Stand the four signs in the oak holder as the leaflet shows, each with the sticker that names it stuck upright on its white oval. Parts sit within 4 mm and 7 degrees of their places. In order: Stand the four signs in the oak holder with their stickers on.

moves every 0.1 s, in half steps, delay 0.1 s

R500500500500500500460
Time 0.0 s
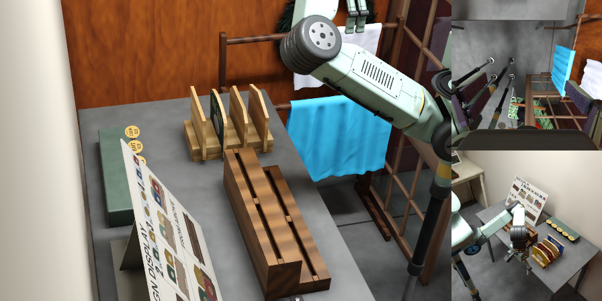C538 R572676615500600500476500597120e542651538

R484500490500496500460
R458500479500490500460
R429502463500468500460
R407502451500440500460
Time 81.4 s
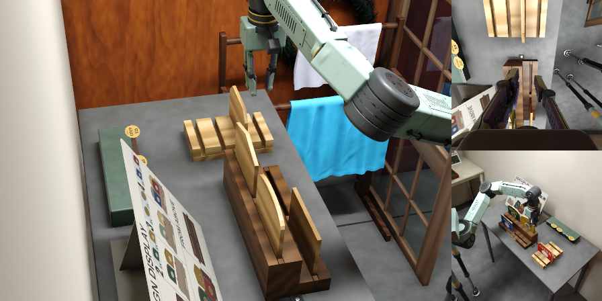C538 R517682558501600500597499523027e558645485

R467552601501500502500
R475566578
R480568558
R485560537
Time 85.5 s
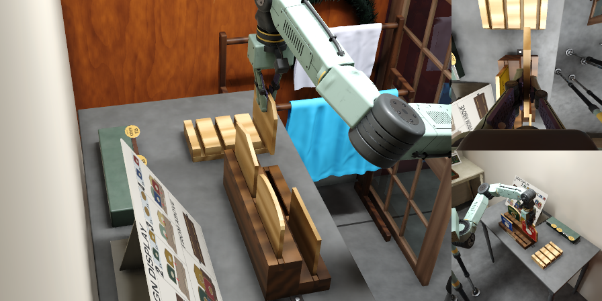C538 R524689542499600501597501523008e566652469

R528566420e551548433
R522580439e541554445
R515576460e528544463
R510556479
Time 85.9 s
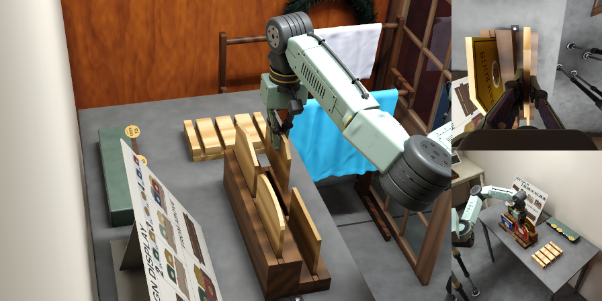C538 R530702526500600500597500523008e577661454

R504530491
R501512497
hold
hold
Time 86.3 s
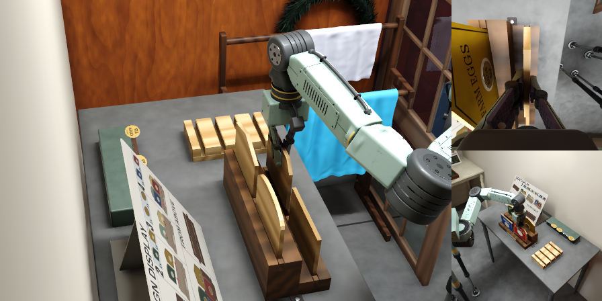C538 R531708525500600500597500523008e579665451

R501514502500498500500
R502530504
R501534502
R501528502
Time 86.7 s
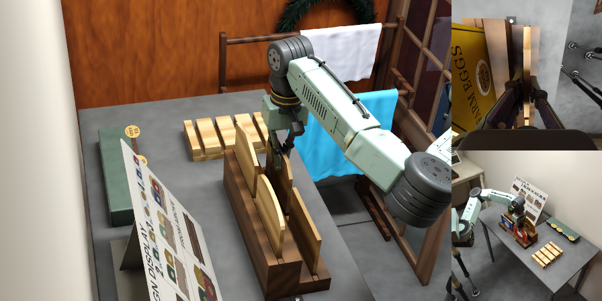C538 R531713525500600500597500524008e579668451

R500526500
R500524500e500506500
R500514500
R500504500
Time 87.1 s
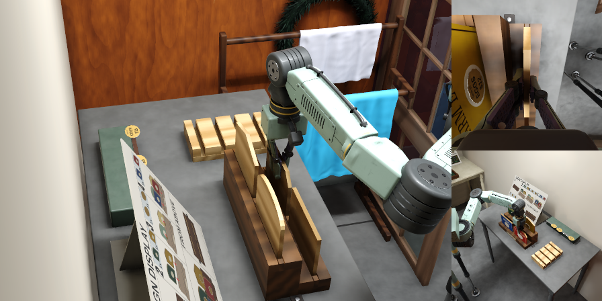C538 R531717525500600500597500524008e579670450

hold
hold
R500500500500500500519
hold
hold
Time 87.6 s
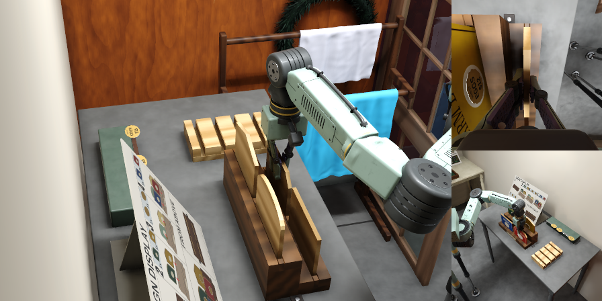C538 R531717525500600500597500524012e579670450

hold
hold
hold
R500482500
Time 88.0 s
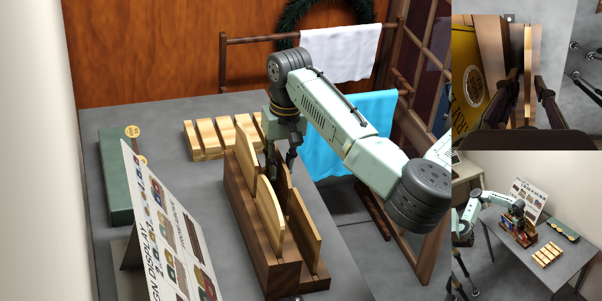C538 R531717525500600500597500524027e579670450

R500450500
R500432500
R500432500e503462510
R500450500
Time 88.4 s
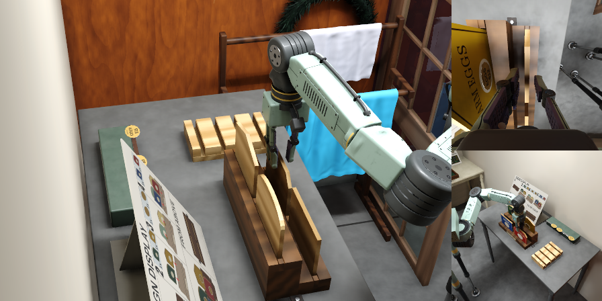C538 R531705525500600500597500524027e579664452

R500478500
hold
hold
hold
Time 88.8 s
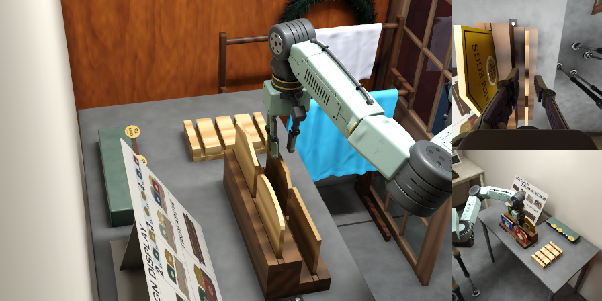C538 R531703525500600500597500524027e580662452

B499500500
B492497497
B479493492
B464489486
B452486481
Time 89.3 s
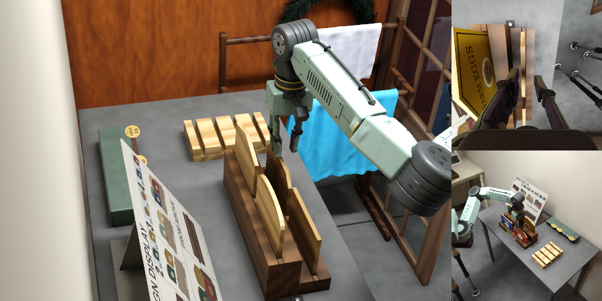C538 R536703528501600500597499522027e586662455

B445484478
B442483477
B445484478
B452486481
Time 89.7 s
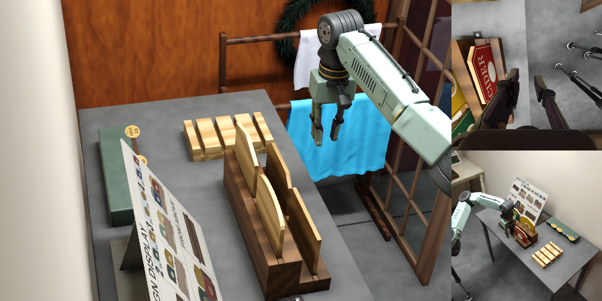C538 R559703538500600500599500517027e602662462

B463490485
B478494491
hold
hold
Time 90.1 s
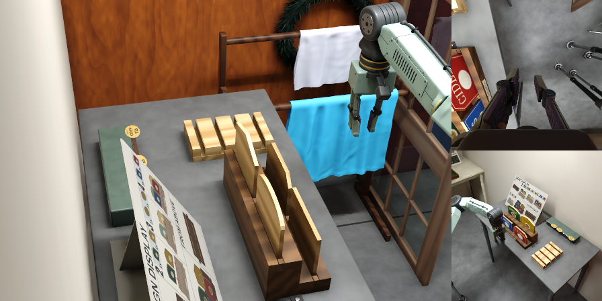C538 R578702545500600500599500512027e617662467

hold
hold
hold
hold
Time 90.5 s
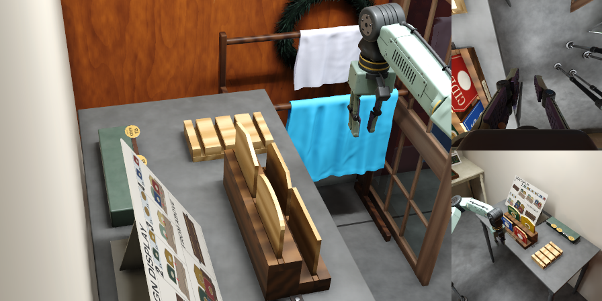C538 R577703545500600500599500512027e616662467

hold
R472502510501500502494
R441506522500500504500
R409510534497498511500e454494546
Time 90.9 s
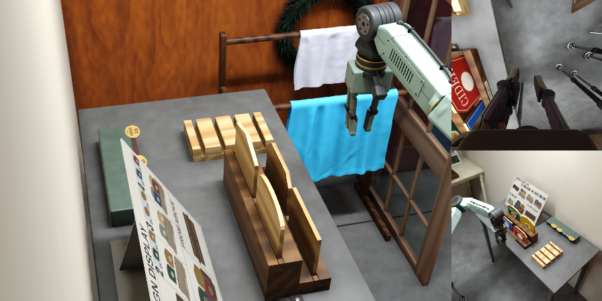C538 R573703546499600500599500513023e615663468

R384512542496498522500e451488557
R373512546492498533500e455488557
R367512547493496542500e458490558
R365512548491496548500e462494556
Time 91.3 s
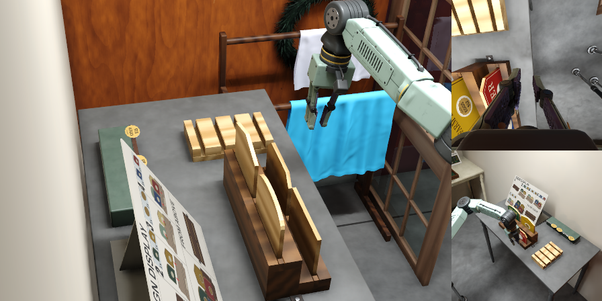C538 R550706555484599496598517514021e606661479

R362512547492496549500e462496558
R366512545492496549500e463502560
R364514546492496549500e463508564
R367516544492496549500e464516566
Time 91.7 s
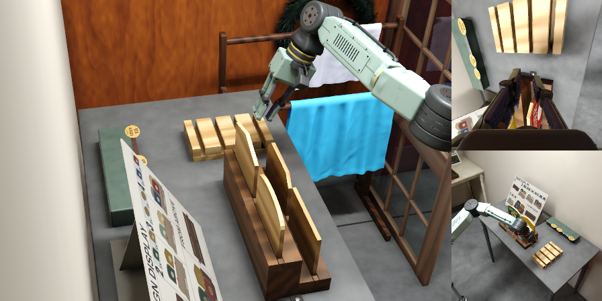C538 R518709566450586488584552515021e595661496

R368516542494496548500e465524568
R368520542494498548500e465530572
R369524539491498548500
R371530533493498547500
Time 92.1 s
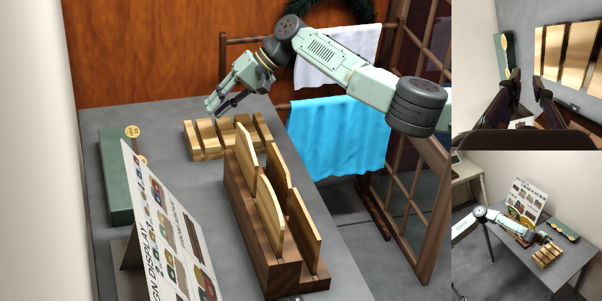C538 R490713574426564482563577513021e588668512

R373538528494498544500
R387546516494498532500e482562582
R404550507496500522500e488556576
R428542499498500514500
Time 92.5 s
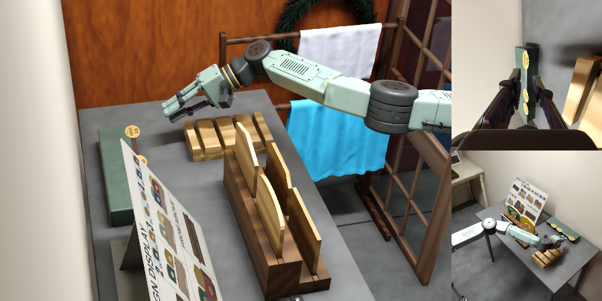C538 R466722578414545478544589511021e583681530

R453532497
R474516498
hold
hold
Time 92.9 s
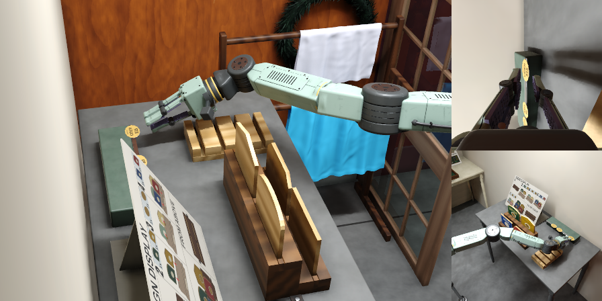C538 R459727577412543478541590511021e583686536

hold
hold
hold
R497500499
R496500500
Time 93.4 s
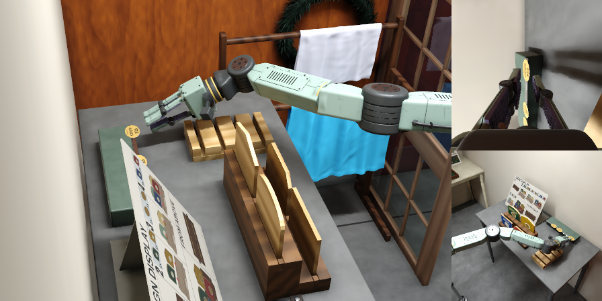C538 R459727577412543478541591511021e583686536

hold
hold
hold
R484510495498502501500
R467518492
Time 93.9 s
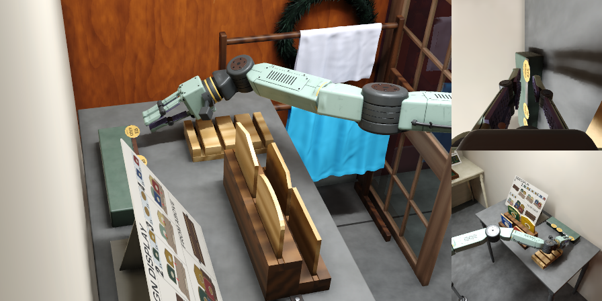C538 R458727577412543478541591510021e583687537

R465522493
R473514496500500500480
R487506496
hold
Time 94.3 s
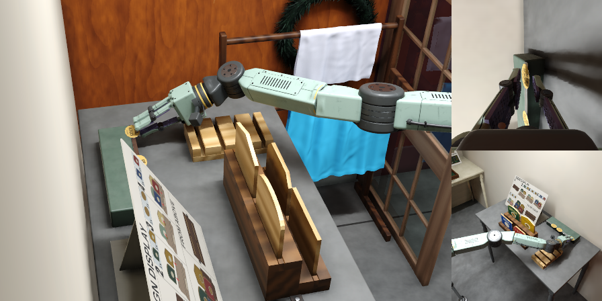C538 R452730576412542478541591510018e584692546

hold
hold
hold
hold
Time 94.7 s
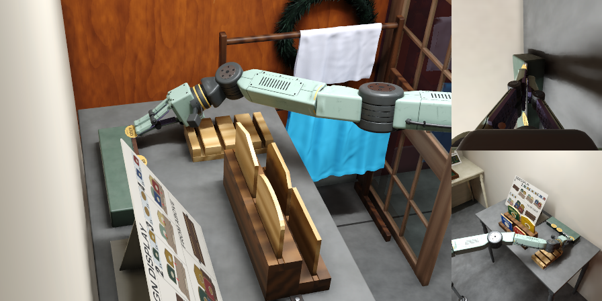C538 R452731576412542478541591510001e584692545

hold
R500500500498502501500
R500498500487506498500
R500498500479510495500
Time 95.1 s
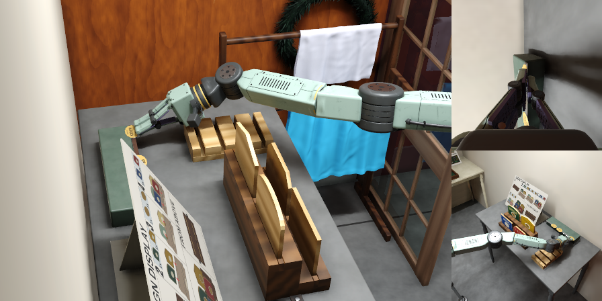C538 R452730576412542478541591509000e584692545

R500496500482508496500
R500498500497502499500
R500498500523490506500
R500500500541480510500
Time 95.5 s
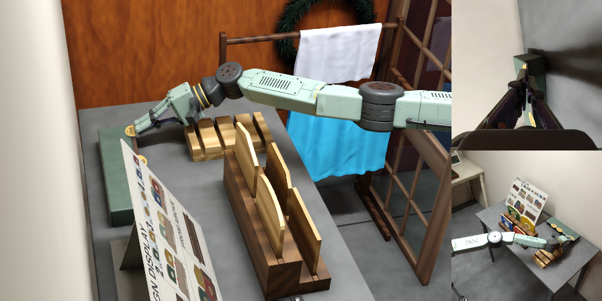C538 R452730576412542478543590501000e584691545

R500500500533484508500
R500500500511494503500
R500498500490504498500
R500498500479510495500
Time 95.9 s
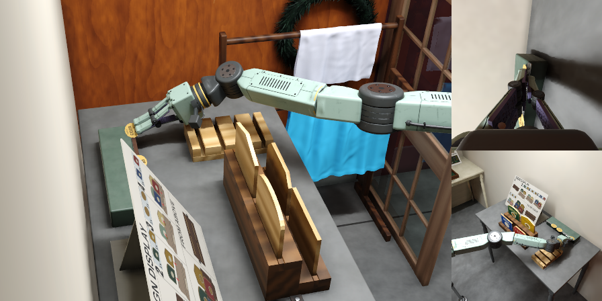C538 R452730576412542478538590520000e584692545

R500498500484508495500
hold
hold
R522480504e497472459
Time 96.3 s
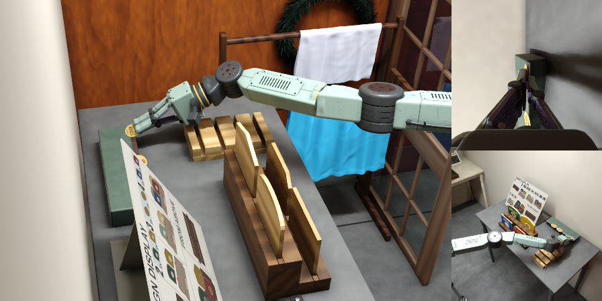C538 R452729576412542478541591510000e584691545

R548458506
R574444500499500503500
R589446497498500505500e507438401
R607450489497500508500e513436403
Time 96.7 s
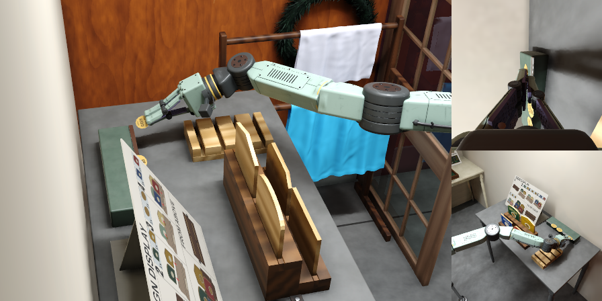C538 R463721577411540479539591510000e583680526

R621454482497498511500e523438405
R630460477498498513500e525448415
R636466475496498513500e528454424
R637472469496498513500e530458432
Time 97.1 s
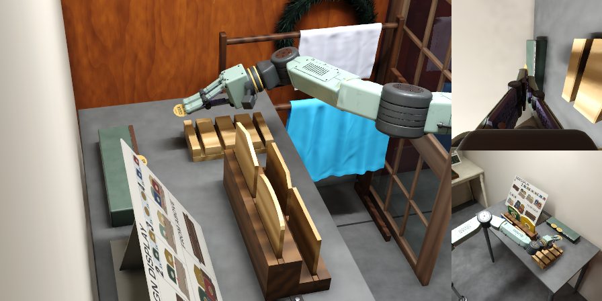C538 R485712574408533479532594508000e587671512

R637474465496498513500e531462439
R632480458496498513500e530468446
R631486452497498515500e530474450
R627498441497498515500e532480449
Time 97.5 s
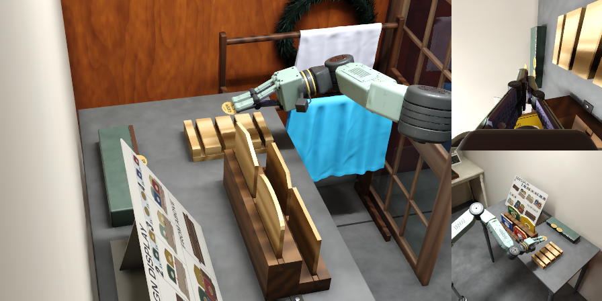C538 R518707565405522478521598505000e595661495

R619508429497498515500e534488448
R602520418496498513500e536494448
R575528411498498513500e538498447
R546536406498498510500e542514438
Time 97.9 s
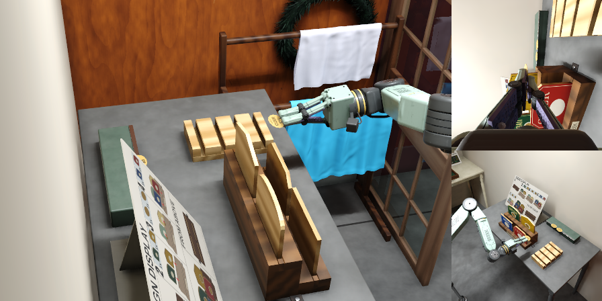C538 R539708553403513478512599503000e601659486

R521540406499498507500e550536422
R505538419e548534432
R498532436498500501500
R498518462498500501500
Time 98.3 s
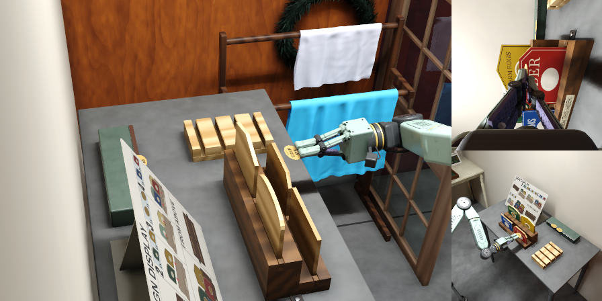C538 R545716533403507477507600502000e613664470

hold
R501502497
hold
R500500500
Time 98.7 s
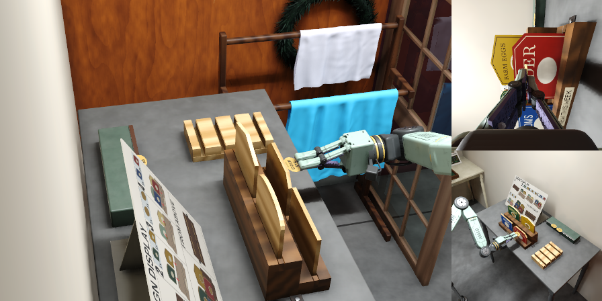C538 R545718529403507477506600501000e614664469

R496504500
R491508500502500499500
R488516499
R491522500
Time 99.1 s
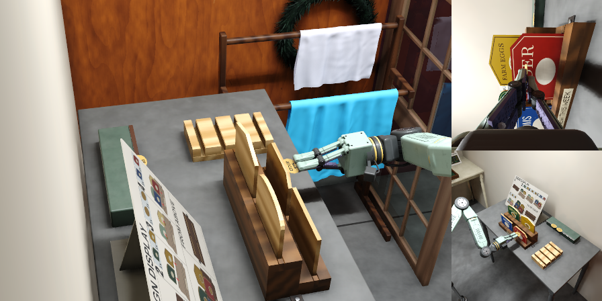C538 R543720529403507477507600502000e613666469

R493528499
R495530498
R492528497
R492526497e491512505
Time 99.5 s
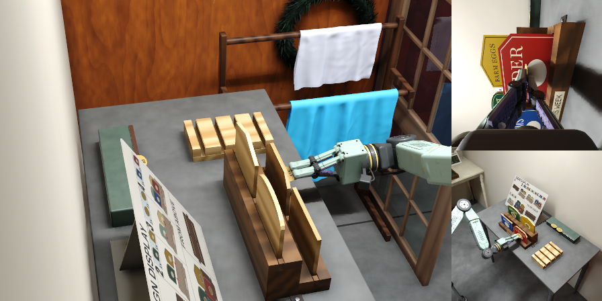C538 R542726529403507477507600502000e611670469

R489524497e490510507
R487520496
R484516495
R485512497
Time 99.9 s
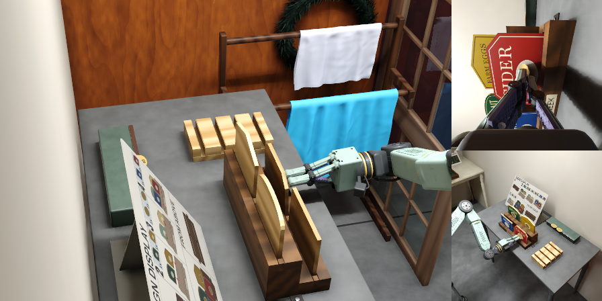C538 R539730528403507477507600502000e610672470

R485506497
R485502497
R487502498
hold
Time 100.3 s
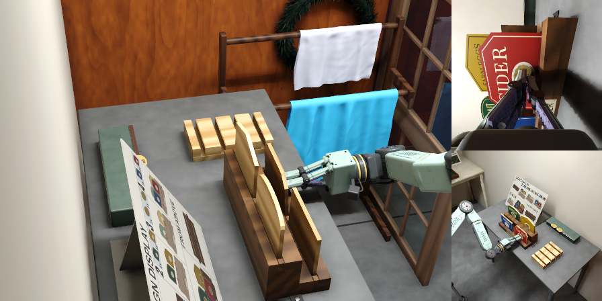C538 R536731528403507477507600502000e609673470

hold
hold
R503500501
R510502502
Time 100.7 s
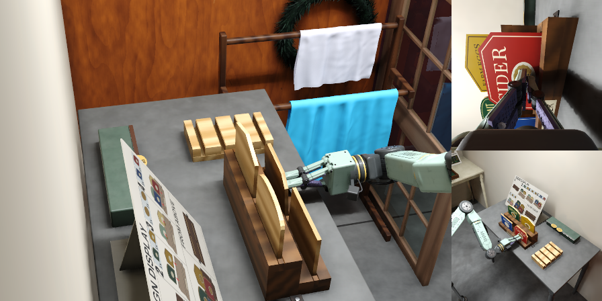C538 R536731528403507477507600502000e609673470

hold
R505500502
hold
hold
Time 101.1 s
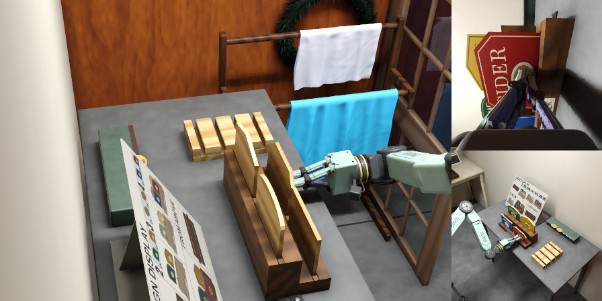C538 R537731528403507477507600502000e609673470

hold
hold
R500500500
R500500500500500500510
R500500500500500500507
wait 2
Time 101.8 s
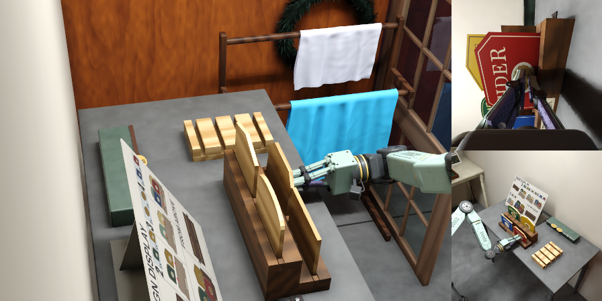C538 R537731528403507477507600502013e609673470

R500500500501500497500
R503496501503500485500
R504492500507500469500
R504488500507500462500
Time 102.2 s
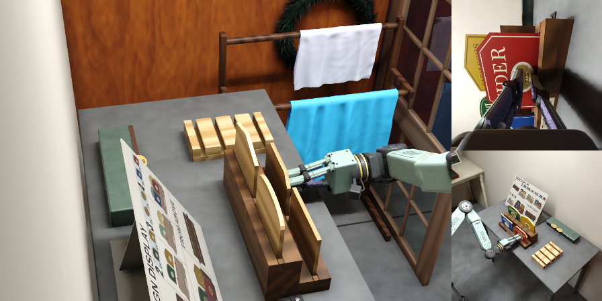C538 R538731528404514477514599504013e612669469

R502488499509500461500e541454479
R498484501509500461500e540472477
R496478505510500463500e536490474
R493472526506500477500e506508490
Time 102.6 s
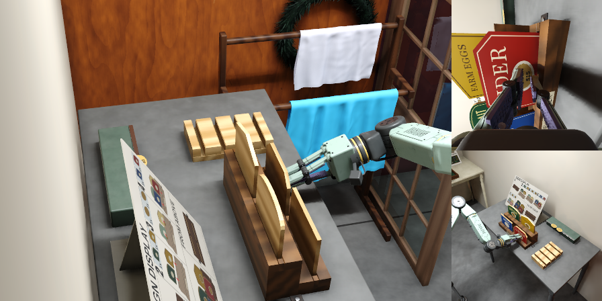C538 R538728528412542478541591510013e620663464

R492472554503500489500e469508523
R494464584e442494553
R495452604501500497500e431484572
R487448613502500487500e431482583
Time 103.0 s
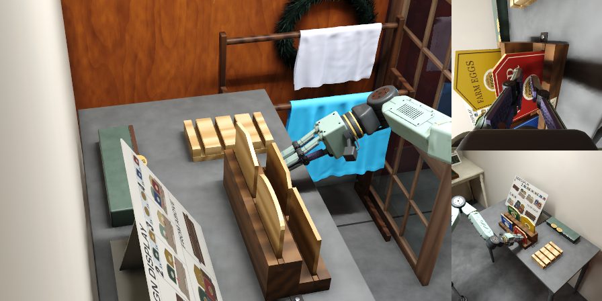C538 R537721541416549480548587512013e610662473

R471446614503500480500e437478587
R455450600505500479500e448482581
R441454578505500479500e459490569
R422458550507500478500e469496557
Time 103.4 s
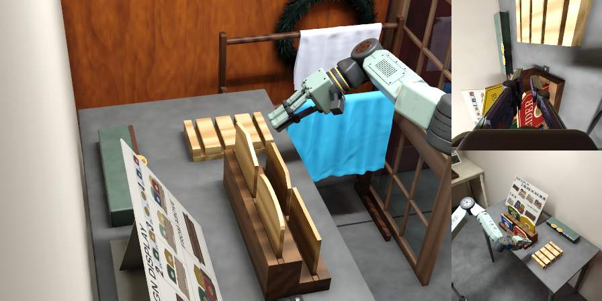C538 R530710563423561481559579514013e599659490

R403462526507500478500e475502547
R382466498506500477500e477508542
R374474475506502477500e477514542
R372486449506502481500e479522533
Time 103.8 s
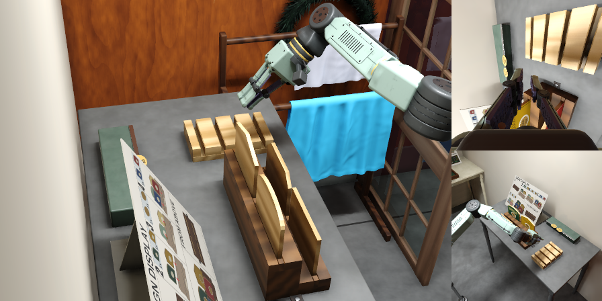C538 R512703568433572483570569517013e594659498

R376500431504500491500e481528528
R383512414501500497500e485530519
R392524405e487534514
R408538406e489538508
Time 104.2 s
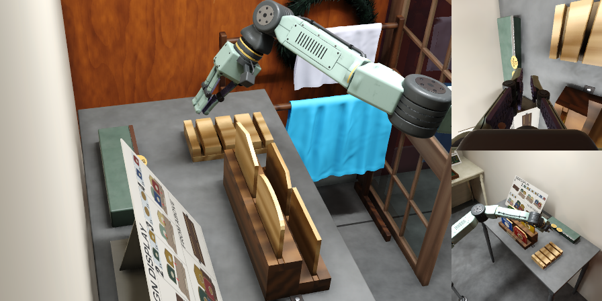C538 R484702554442580486578560519013e589666507

R423552414e491544505
R445566429e491544500
R461574439e497542490
R478566457
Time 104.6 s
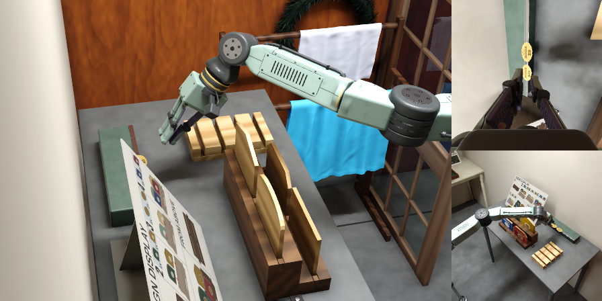C538 R470714538441580486578560519013e587675508

R485552472
R494530488
hold
hold
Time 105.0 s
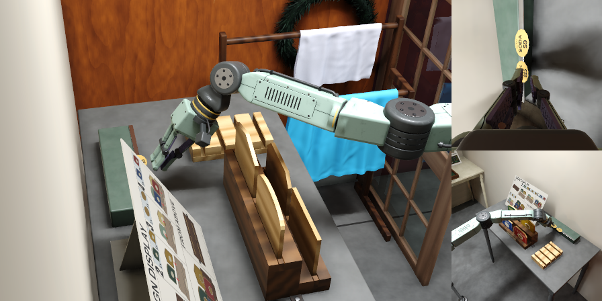C538 R467723534441579486577561519013e587679508

hold
R487516493
R475532491
R475534491
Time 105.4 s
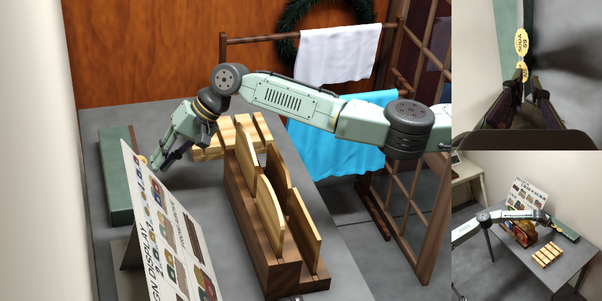C538 R466725533440579485577561519013e586681510

R480524497499500503500
R487512498
R492504497
R494496497
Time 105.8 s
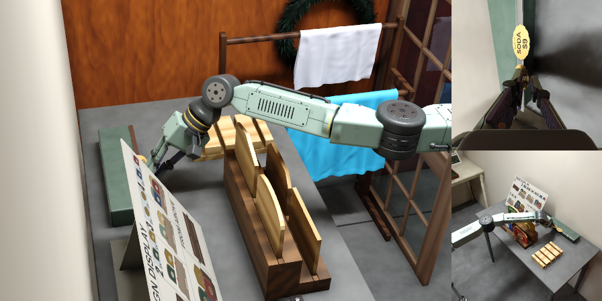C538 R462729532440579485576562519013e585683514

R496490500
hold
R498496501
hold
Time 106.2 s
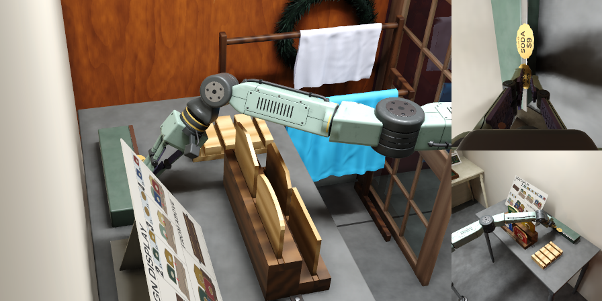C538 R461728532440578485576562519013e585683515

R500500500500500500494
hold
hold
hold
